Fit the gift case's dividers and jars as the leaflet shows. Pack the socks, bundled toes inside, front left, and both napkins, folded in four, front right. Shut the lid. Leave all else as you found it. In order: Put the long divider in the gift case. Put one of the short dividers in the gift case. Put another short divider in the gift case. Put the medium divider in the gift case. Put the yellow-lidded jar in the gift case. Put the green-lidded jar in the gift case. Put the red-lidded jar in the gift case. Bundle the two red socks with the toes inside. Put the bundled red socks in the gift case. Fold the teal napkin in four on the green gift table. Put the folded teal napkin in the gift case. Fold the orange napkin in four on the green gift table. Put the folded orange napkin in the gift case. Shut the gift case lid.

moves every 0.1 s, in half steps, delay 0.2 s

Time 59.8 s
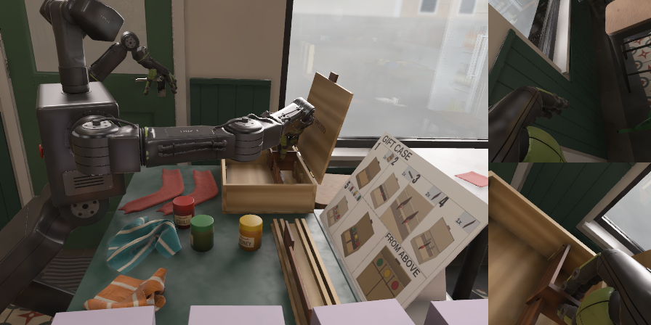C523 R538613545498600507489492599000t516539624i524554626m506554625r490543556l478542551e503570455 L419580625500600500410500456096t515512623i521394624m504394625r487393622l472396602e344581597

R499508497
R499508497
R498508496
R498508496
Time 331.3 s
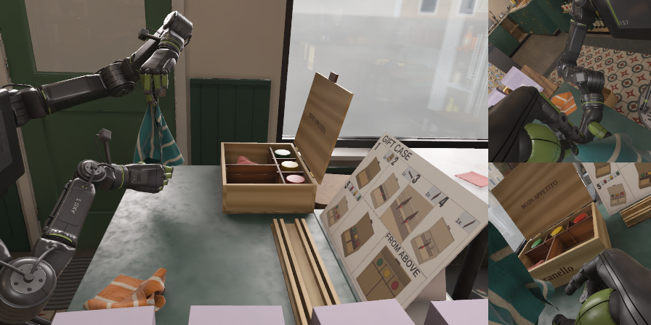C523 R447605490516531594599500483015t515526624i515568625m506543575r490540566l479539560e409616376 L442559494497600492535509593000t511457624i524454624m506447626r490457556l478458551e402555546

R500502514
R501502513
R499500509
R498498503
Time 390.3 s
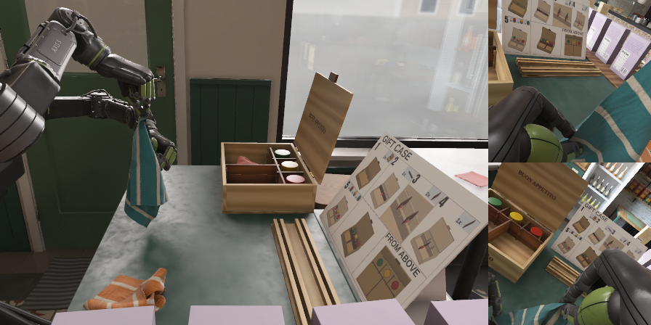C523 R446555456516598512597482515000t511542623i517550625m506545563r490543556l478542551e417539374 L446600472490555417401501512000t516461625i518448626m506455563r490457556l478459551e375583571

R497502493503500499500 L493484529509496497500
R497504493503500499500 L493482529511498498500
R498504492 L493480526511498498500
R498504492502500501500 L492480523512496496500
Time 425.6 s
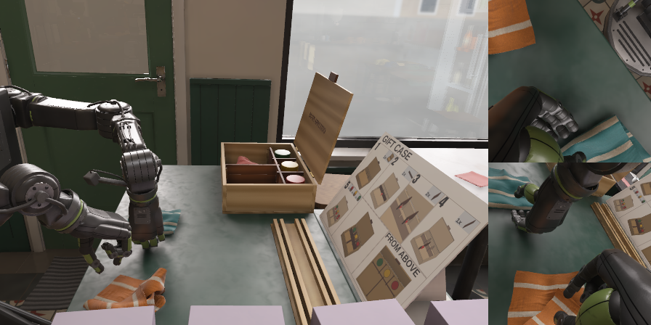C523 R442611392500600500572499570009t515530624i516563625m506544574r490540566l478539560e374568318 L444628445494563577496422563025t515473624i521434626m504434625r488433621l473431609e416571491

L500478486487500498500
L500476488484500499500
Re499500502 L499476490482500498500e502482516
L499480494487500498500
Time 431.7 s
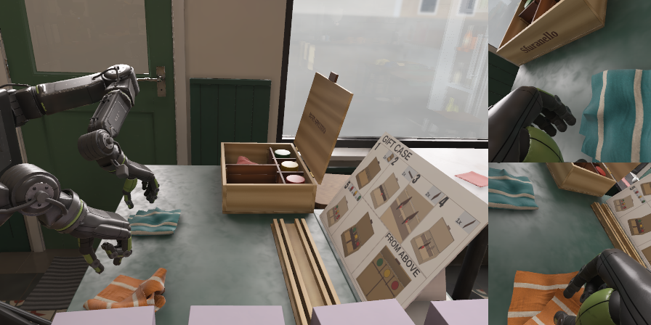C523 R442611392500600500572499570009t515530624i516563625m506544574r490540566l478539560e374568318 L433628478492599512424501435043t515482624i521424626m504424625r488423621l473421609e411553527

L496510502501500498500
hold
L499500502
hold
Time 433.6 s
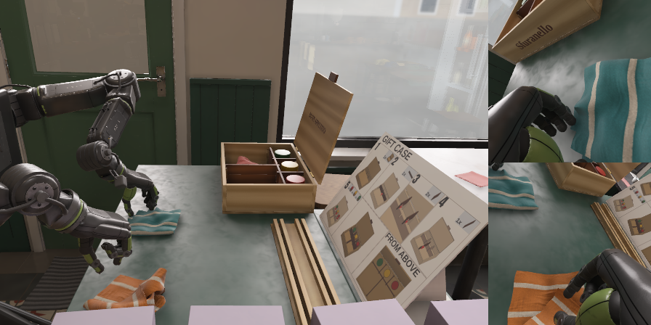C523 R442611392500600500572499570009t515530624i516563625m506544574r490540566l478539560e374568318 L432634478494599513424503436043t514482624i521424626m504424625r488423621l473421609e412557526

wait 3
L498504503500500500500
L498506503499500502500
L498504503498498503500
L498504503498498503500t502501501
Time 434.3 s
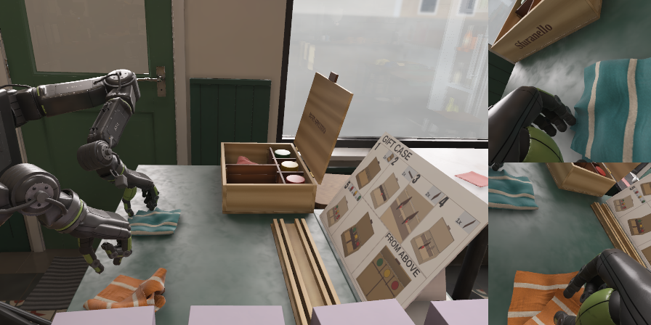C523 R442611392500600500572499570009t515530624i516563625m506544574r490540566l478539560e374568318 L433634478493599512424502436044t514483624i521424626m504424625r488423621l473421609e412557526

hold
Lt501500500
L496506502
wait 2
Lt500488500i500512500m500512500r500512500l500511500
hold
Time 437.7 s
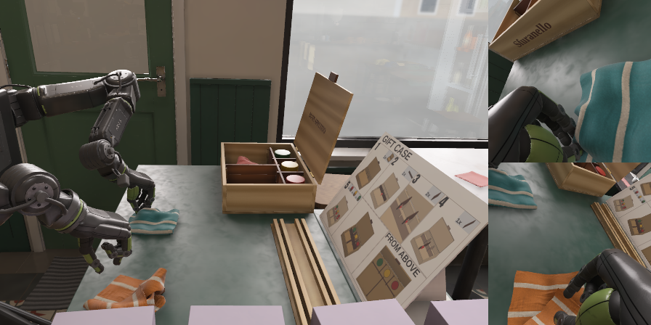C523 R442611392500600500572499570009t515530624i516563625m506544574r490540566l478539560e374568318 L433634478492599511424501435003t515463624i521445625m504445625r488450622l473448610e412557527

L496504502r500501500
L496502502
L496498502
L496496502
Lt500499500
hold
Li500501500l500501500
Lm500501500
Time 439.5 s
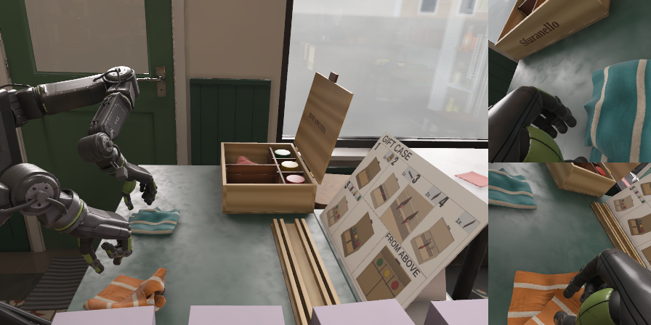C523 R442611392500600500572499570009t515530624i516563625m506544574r490540566l478539560e374568318 L431630481491599511424500435039t515480624i521426626m504426626r488426622l473424610e410555531

L504480501497516498500
L506480499495524497500
L507478497495528497500
L508480495493530496500
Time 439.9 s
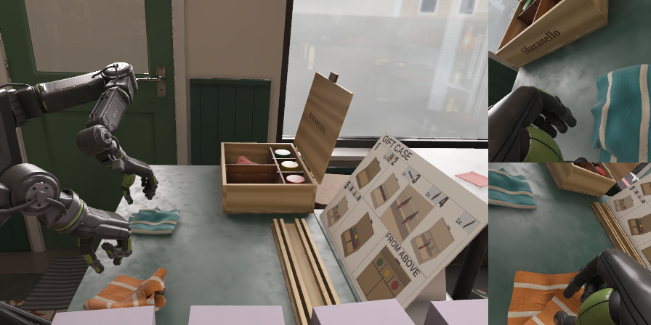C523 R442611392500600500572499570009t515530624i516563625m506544574r490540566l478539560e374568318 L431626482493599510419500441040t515481624i521426626m504426626r487426622l473424610e408552534

L510482495493530496500e481484526
L507486497496522495500e486488517
L504490498498516496500
L501496498
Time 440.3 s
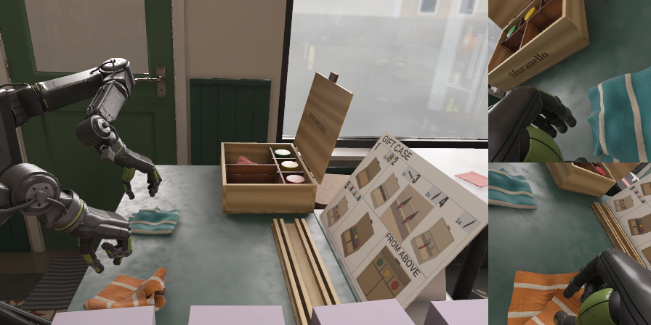C523 R442611392500600500572499570009t515530624i516563625m506544574r490540566l478539560e374568318 L434622481497600507408500461040t515481624i521426626m504426626r487426622l473424610e404550540

hold
hold
hold
L501498498500502500500t500511500i500489500m500489500r500489500l500489500
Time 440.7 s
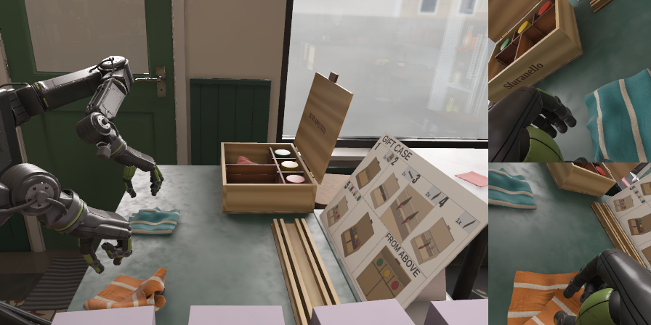C523 R442611392500600500572499570009t515530624i516563625m506544574r490540566l478539560e374568318 L435621480499600506406501467040t515481624i521426626m504426626r487426622l473424610e403549542

L505498492497506501500t500517500i500483500m500483500r500485500l500486499
L511500483497510501500r500485500
L514500478498512499500
L516500475498514499500l500497499
L519500474497516501500
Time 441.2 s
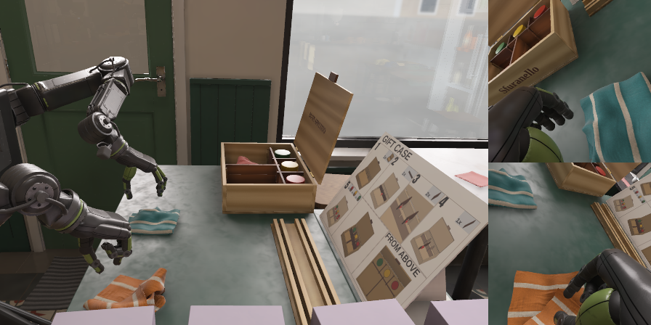C523 R442611392500600500572499570009t515530624i516563625m506544574r490540566l478539560e374568318 L436621478499600505404501471069t515495625i521411626m504411626r487411622l473411609e404550541

L518502476497516501500
L517504478497516498500l500499500
L517508478497516498500
L517510478496516499500l500499500
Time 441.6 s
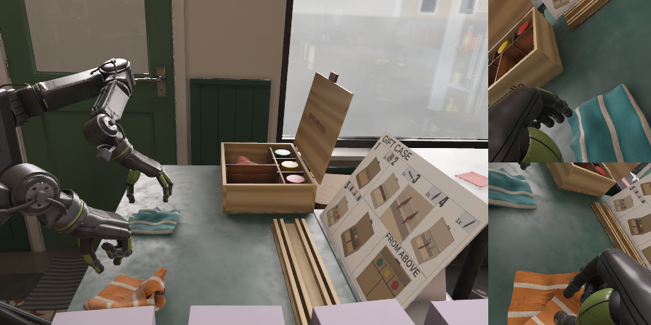C523 R442611392500600500572499570009t515530624i516563625m506544574r490540566l478539560e374568318 L441622472499600504402500483074t515498624i521409626m504409626r487408622l473408608e405551539

L516518482497514501500e506510494
L514524485497512501500e506510494
L508526491498508499500
L502524497
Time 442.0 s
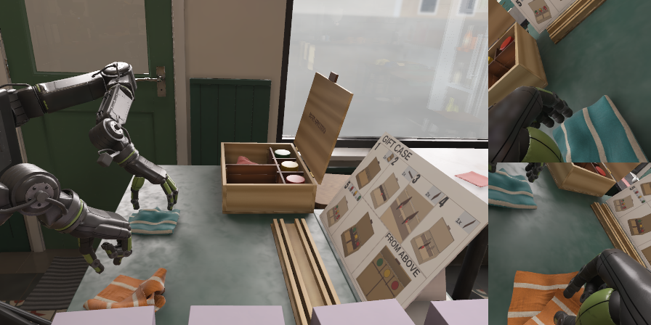C523 R442611392500600500572499570009t515530624i516563625m506544574r490540566l478539560e374568318 L445625467500600502400500494074t515498624i521409626m504409626r487408622l472407608e407553537

L497518501
L496512502
hold
L499500502
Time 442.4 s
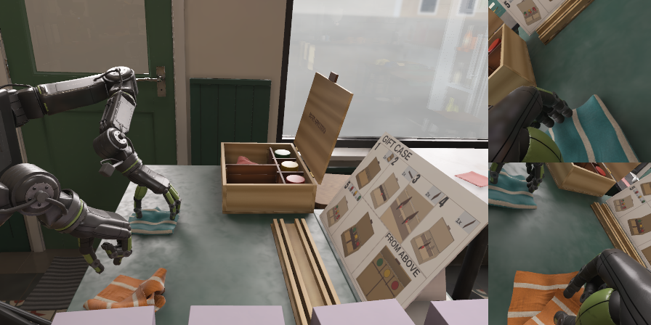C523 R442611392500600500572499570009t515530624i516563625m506544574r490540566l478539560e374568318 L446630465500600501400500498074t515498624i521409626m504409626r487408622l472407608e408556536

hold
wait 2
L499502502
L499506502
L497506501
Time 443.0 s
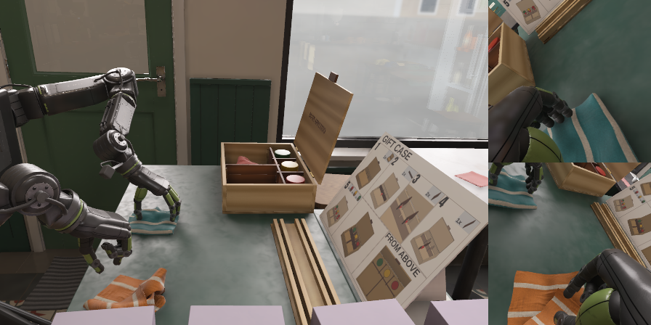C523 R442611392500600500572499570009t515530624i516563625m506544574r490540566l478539560e374568318 L446631465500600501400500498074t515498624i521409626m504409626r487408622l472407608e408557536

L497506501
L498506503
L498506503
L499506502
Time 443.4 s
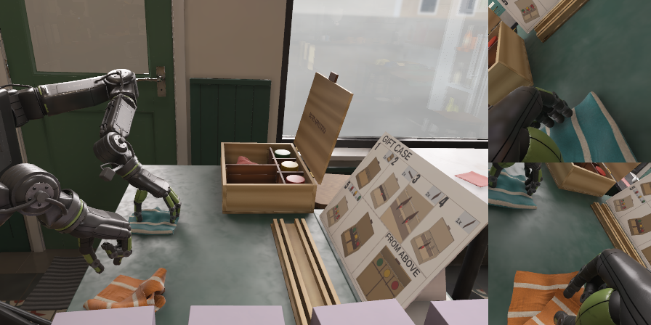C523 R442611392500600500572499570009t515530624i516563625m506544574r490540566l478539560e374568318 L446633465500600501400500498074t515498624i521409626m504409626r487408622l472407608e409558536

L499508502
Lm500499500
hold
L496506502
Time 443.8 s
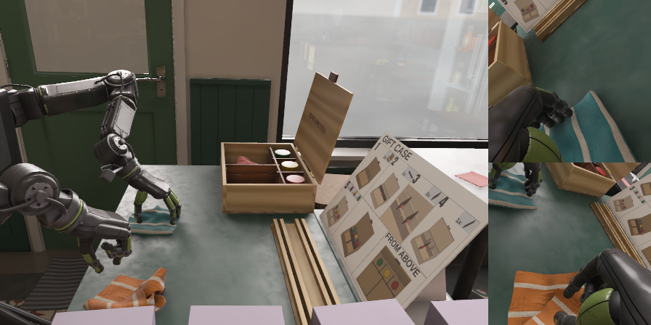C523 R442611392500600500572499570009t515530624i516563625m506544574r490540566l478539560e374568318 L446634465501600501400501498074t515499624i521409626m504410625r487408622l472407608e409559536

hold
Lm500498500
Lt501499500
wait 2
Lt500493500i500504500m500505500r500504500l500505501
hold
Li500504500m500505501r500504500l500505501
Lt501493501i500504500m500505501r500504500l499501499
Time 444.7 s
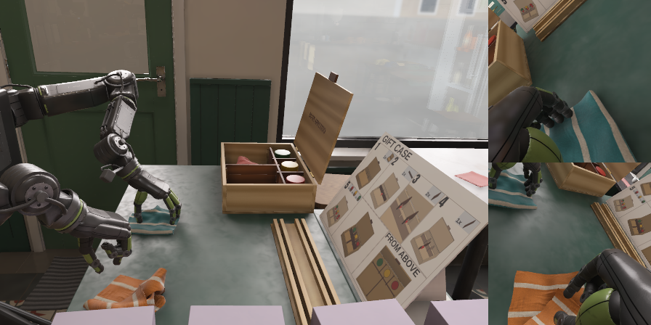C523 R442611392500600500572499570009t515530624i516563625m506544574r490540566l478539560e374568318 L446634465500600501400500498071t514497624i521411626m504410625r487410622l473411609e409559536

Li500504500r500504500l499499499
Lt501494500i500504500m500505500r500504500l499497498
Lt501495500i500504500m500505500r500505500l499496498
Li500505500m500505500r500505500l499496498
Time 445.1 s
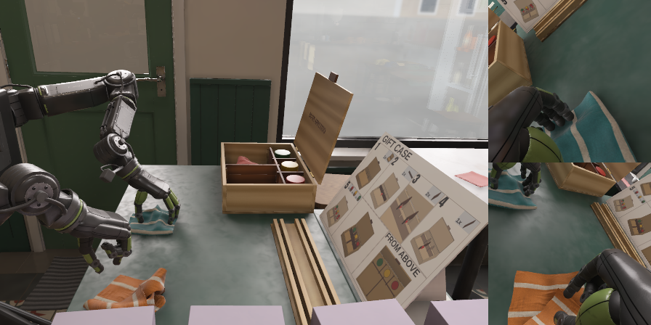C523 R442611392500600500572499570009t515530624i516563625m506544574r490540566l478539560e374568318 L446634465500600501400500498064t514494624i521416626m504415626r487415622l473418611e409559536

Lt500494500i500505500m500505500r500505500l499492498
Li500505500m500505500r500505500
Li500505500m500505500r500505500
Lt501494500i500505500m500505500r500506500
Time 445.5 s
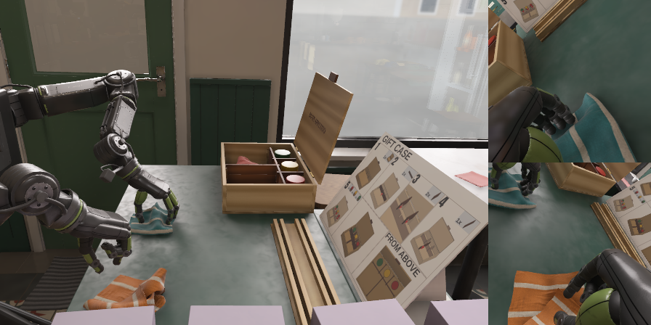C523 R442611392500600500572499570009t515530624i516563625m506544574r490540566l478539560e374568318 L446634465500600501400500498056t514492624i521421626m504420625r487421622l473414610e409559536

Lt501494500i500506500m500505500r500506500
Lt501494500i500506500m500505500r500506500
Lt501494500i500506500m500505500r500506500
Lt501494500i500506500m500505500r500506500
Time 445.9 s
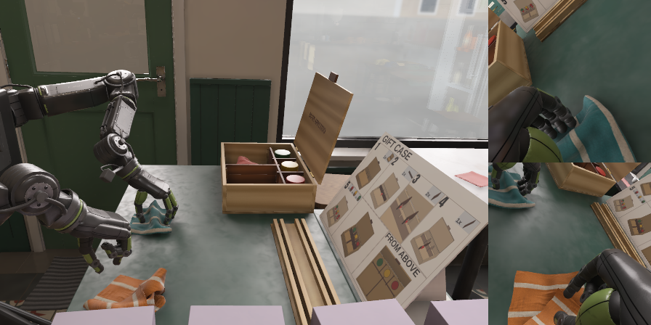C523 R442611392500600500572499570009t515530624i516563625m506544574r490540566l478539560e374568318 L446634465500600501400500498048t514490624i521427626m504427625r487428622l472410609e409559536

L498506503t501494500i500506499m500505500r500506500
Lt501499500i500506499m500505500r500506500
Li500505500m500505500r500506500
Lm500504500r500506499
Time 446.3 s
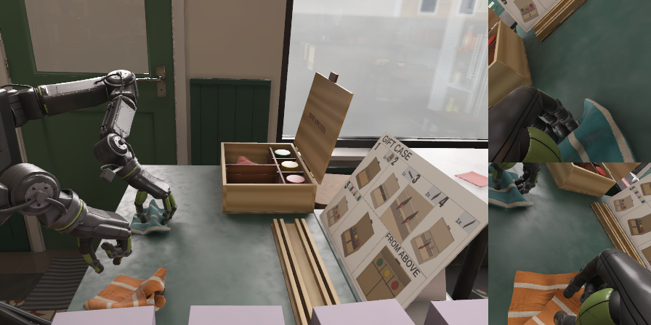C523 R442611392500600500572499570009t515530624i516563625m506544574r490540566l478539560e374568318 L446634465500600501400500498038t515487624i521435625m504433625r488436622l472410609e409559536

Li500504500m500504500r500506499
Li500505500m500504500r500506500
Li501505500m500504500
Li501505500m500504500r500505500
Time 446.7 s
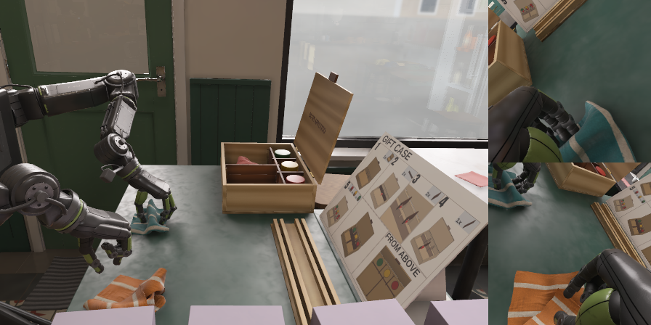C523 R442611392500600500572499570009t515530624i516563625m506544574r490540566l478539560e374568318 L446634465500600501400500498034t515488624i520439625m504439625r488443621l472410609e409559536

Li500506500m500504501r500506500
Li500506500m500504500r500506500
Li500506499m500505500
Li500506498m500505500
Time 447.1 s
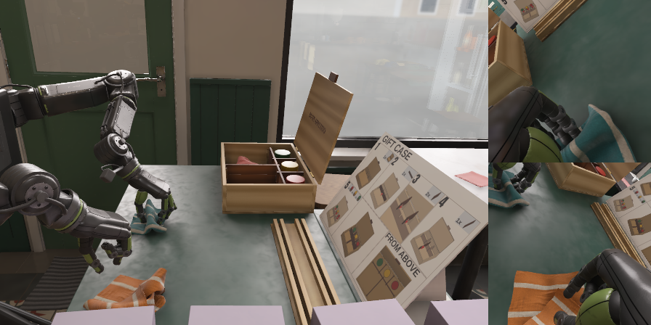C523 R442611392500600500572499570009t515530624i516563625m506544574r490540566l478539560e374568318 L446634465500600501400500498028t515488624i521446626m504444625r488450622l472410609e409559536

Li500505499m500504500
Lm500504500
Lt500494500i500498500m500499500
Lt501487499i499501499m500501499
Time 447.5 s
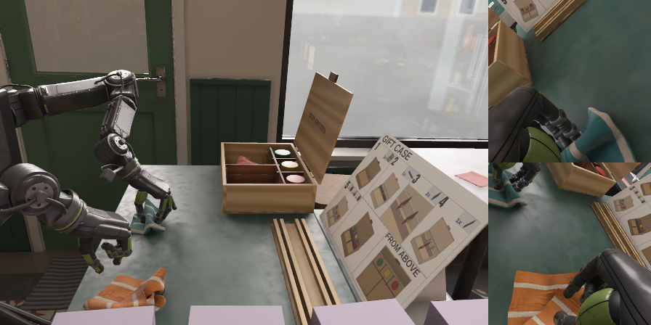C523 R442611392500600500572499570009t515530624i516563625m506544574r490540566l478539560e374568318 L446634465500600501400500498021t515487624i521452625m504450625r488453622l472410609e409559536

Lt501480498i499504498m500503499
Lt502479497i499507498m500504499
L499506502t501484497i499507498m500505499
Lt501487497i499507497m500505499
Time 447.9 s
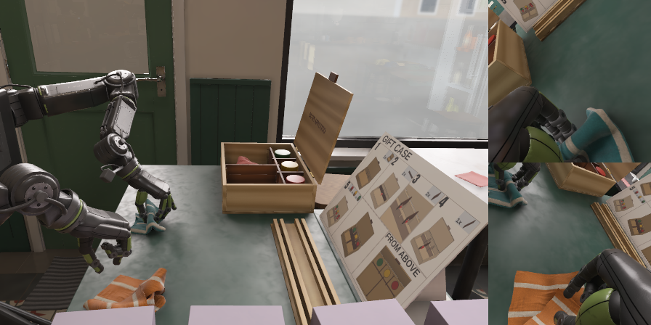C523 R442611392500600500572499570009t515530624i516563625m506544574r490540566l478539560e374568318 L446634465500600501400500498007t515475623i520455623m504452624r488453622l472410609e409559536

L498508503t501487497i500507497m500505499
Lt501486497
Lt501486497
L495506504t501485496m501504498
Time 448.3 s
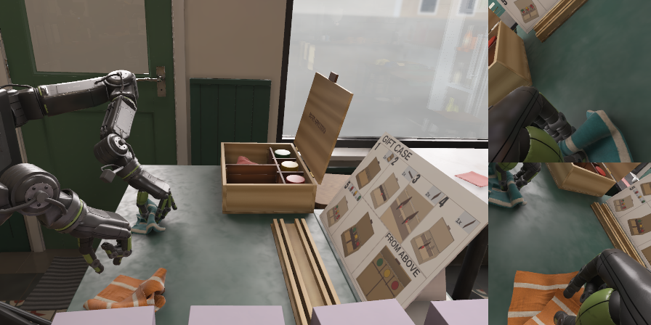C523 R442611392500600500572499570009t515530624i516563625m506544574r490540566l478539560e374568318 L446634465501600501400501498003t515473623i521456623m504454624r488453622l472410609e409559536

Lt501484496
hold
L496508502
hold
hold
L496506502
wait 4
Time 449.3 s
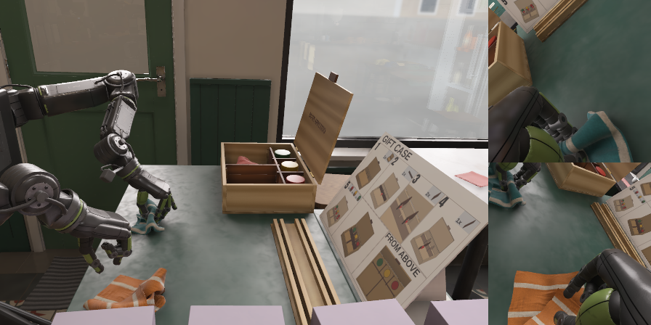C523 R442611392500600500572499570009t515530624i516563625m506544574r490540566l478539560e374568318 L446634465501600501400501498003t516473624i522456623m504454625r488453622l472410609e409559536

L496508502
hold
hold
L496506502
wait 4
L496508502
hold
hold
hold
L496500502
L496490502497500501500
L498472503
L498454503
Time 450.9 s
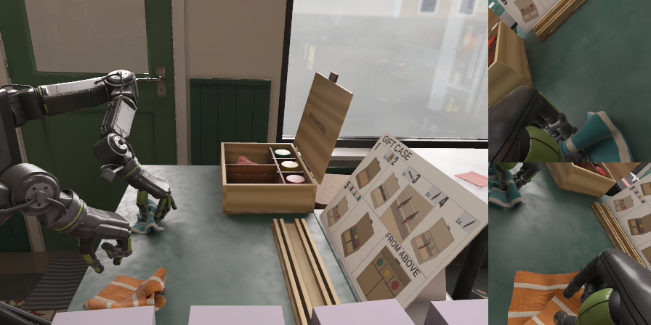C523 R442611392500600500572499570009t515530624i516563625m506544574r490540566l478539560e374568318 L446633465500600501400500498002t516472624i522456624m504454625r488453622l472410609e409559536

L502444504
L507440507e488464507
L514440512e486466510
L520442513e486470510
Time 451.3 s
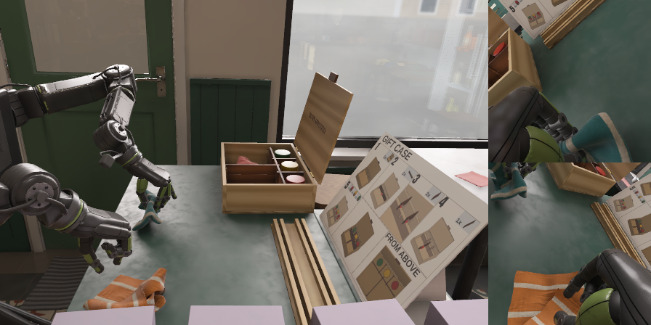C523 R442611392500600500572499570009t515530624i516563625m506544574r490540566l478539560e374568318 L446625465500600500400500498002t516472624i522456624m504454625r488453622l472410609e407555538

L523450515
L525454516
L527458520
L534460525
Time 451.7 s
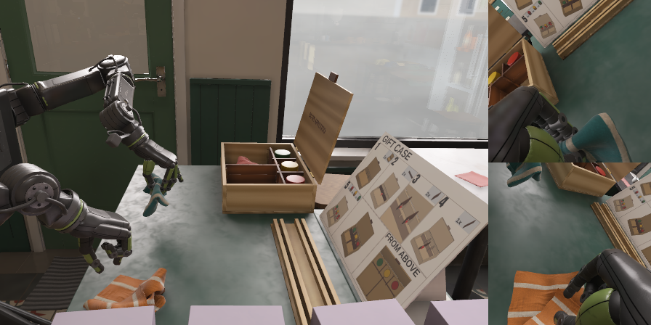C523 R442611392500600500572499570009t515530624i516563625m506544574r490540566l478539560e374568318 L452612468500600500400500498002t516472624i522456624m504454625r488453622l472410609e404548540

L540464526
L544466528
L547470531
L549474532e497494501
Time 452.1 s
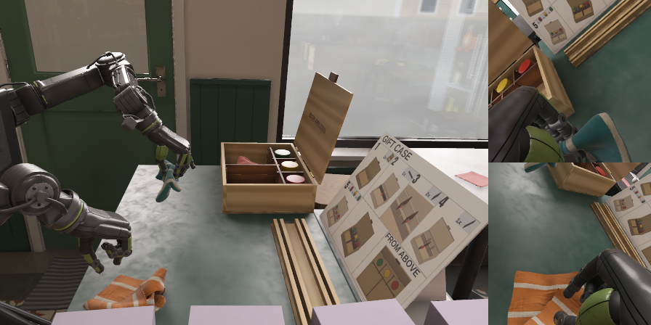C523 R442611392500600500572499570009t515530624i516563625m506544574r490540566l478539560e374568318 L460604473500600500400500498002t516472624i522456624m504454625r488453622l472410609e402546542

L547480531
L547484531
L547490531498498499500
L545492529498496499500
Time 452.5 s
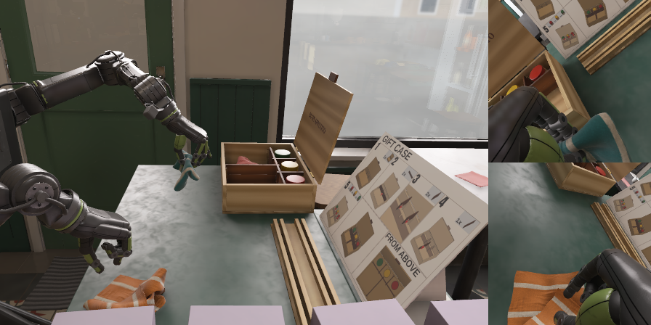C523 R442611392500600500572499570009t515530624i516563625m506544574r490540566l478539560e374568318 L471599480500600500400500498002t516472624i522456624m504454625r488453622l472410609e401545543

L547494531500496500500
L547494531501494498500
L549494532501494498500
L549494532500494500500e514506478
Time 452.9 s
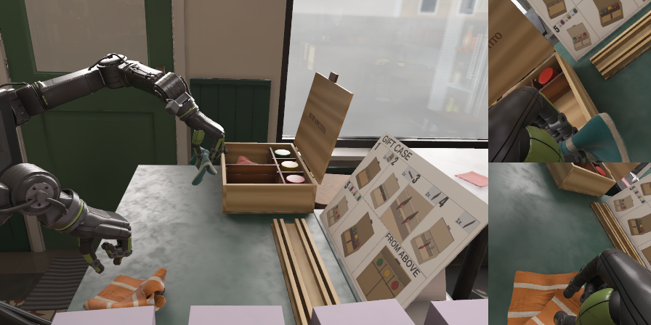C523 R442611392500600500572499570009t515530624i516563625m506544574r490540566l478539560e374568318 L482598486500600500400500495002t516472624i522456624m504454625r488453622l472410609e403548541

L549496532500494500500e514504475
L549496532499494497500
L547496531499496497500
L547498531500496500500
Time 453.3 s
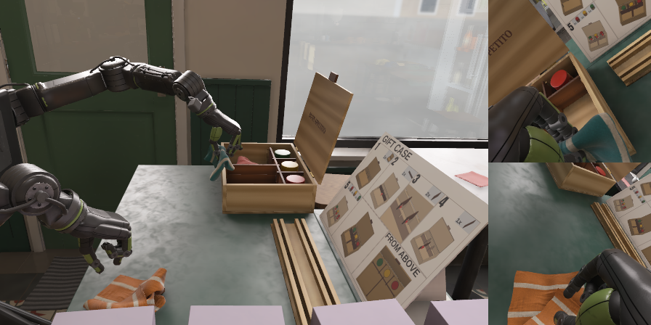C523 R442611392500600500572499570009t515530624i516563625m506544574r490540566l478539560e374568318 L494597493500600500400500491002t516472624i522456624m504454625r488453622l472410609e406549537

L549504532500498500500
L551510531
L548520529
L542528527
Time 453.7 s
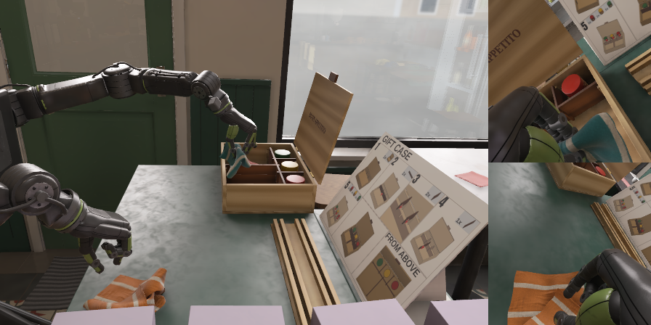C523 R442611392500600500572499570009t515530624i516563625m506544574r490540566l478539560e374568318 L505598499500600499401500489002t516472624i522456624m504454625r488453622l472410609e410553530

L529534521
L517540514
L510544507
L504544505
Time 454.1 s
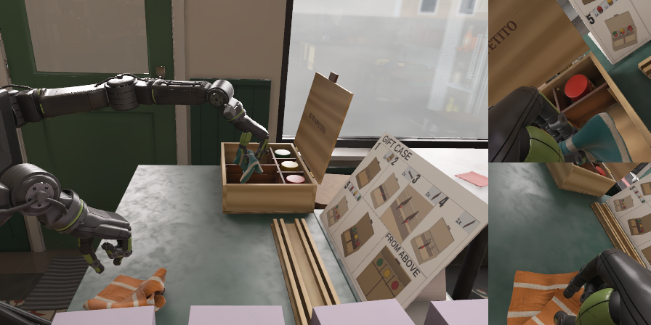C523 R442611392500600500572499570009t515530624i516563625m506544574r490540566l478539560e374568318 L514605504500600499401500489002t516472624i522456624m504454625r488453622l472410609e414560520

L501534503
L498522503
L497512501
hold
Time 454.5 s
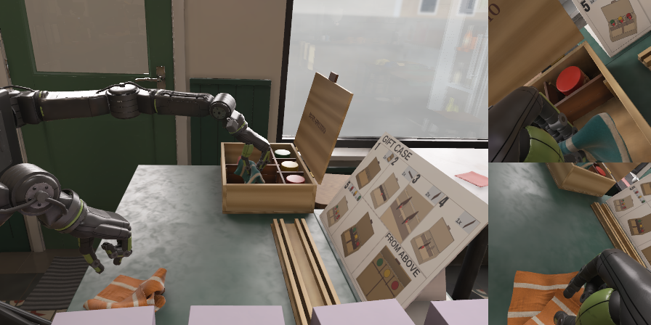C523 R442611392500600500572499570009t515530624i516563625m506544574r490540566l478539560e374568318 L515614504500600500401500489002t516472624i522456624m504454625r488453622l472410609e415565518

hold
L496496502
hold
hold
hold
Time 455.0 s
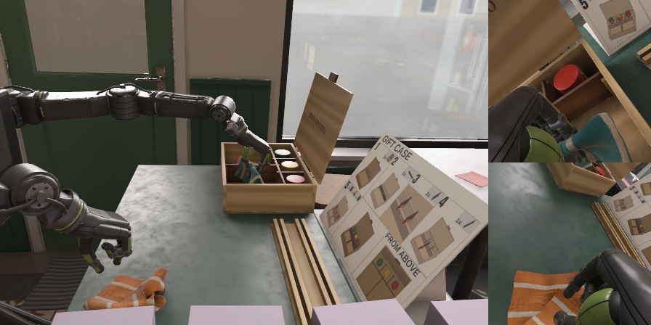C523 R442611392500600500572499570009t515530624i516563625m506544574r490540566l478539560e374568318 L515615504501600500401500489002t516472624i522456624m504454625r488453622l472410609e415566518

hold
L494498501
L492500502
L487502501
L484504502e496490521
L483504501
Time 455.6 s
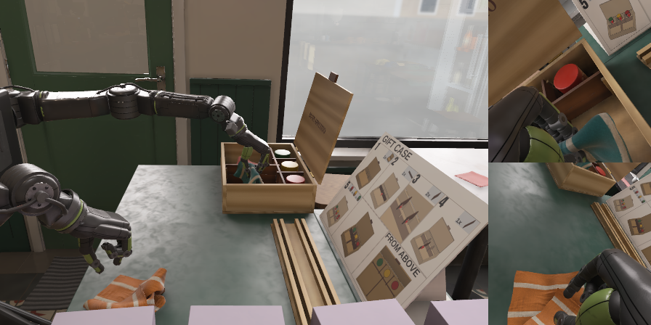C523 R442611392500600500572499570009t515530624i516563625m506544574r490540566l478539560e374568318 L515615504501600499401500489002t516472624i522456624m504454625r488453622l472410609e415566519

L483506501
L487508501
L489508502
L492510502
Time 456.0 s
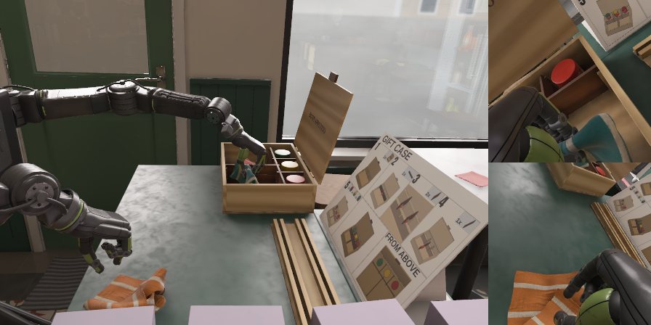C523 R442611392500600500572499570009t515530624i516563625m506544574r490540566l478539560e374568318 L512617504501600500401501489002t516472624i522456624m504454625r488453622l472410609e414564525

L494510501
L497510501
L499510502
L502512501
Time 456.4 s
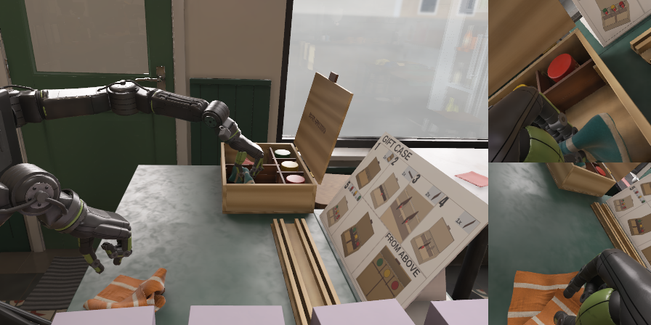C523 R442611392500600500572499570009t515530624i516563625m506544574r490540566l478539560e374568318 L510619504500600500401500489002t516472624i522456624m504454625r488453622l472410609e413565527

L503512502
L506510502
L508508503
L509508501
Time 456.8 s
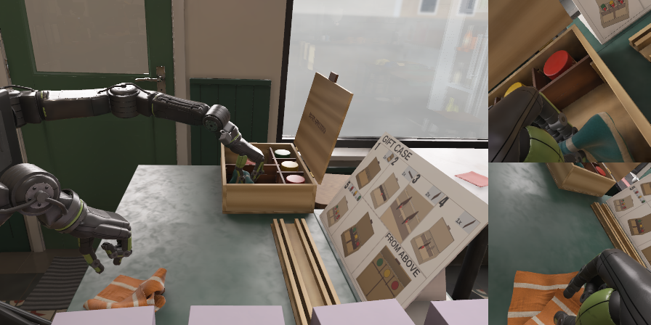C523 R442611392500600500572499570009t515530624i516563625m506544574r490540566l478539560e374568318 L511622504500600499401500489002t516472624i522456624m504454625r488453622l472410609e414567526

L511506502
L511506502
L509506504
L509508501
